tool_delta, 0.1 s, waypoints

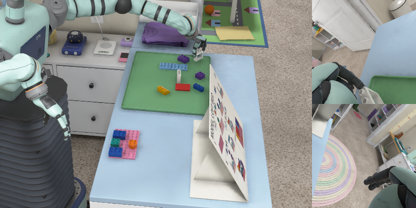R -273 932 1147, 0 100 0, 77 0 -64, 81, tips 13 -10 103, 18 89 104, 3 90 105. L 230 1150 1995, 0 100 0, -70 0 -72, 28, tips 13 -10 105, 13 -64 105, 6 -36 57. Base. Camera 1204, 2 59 81, 100 -3 0

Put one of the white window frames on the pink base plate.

R499501500500500500500t500500500 L515565467499500510486t501481497i502518496m500500498 B500500500
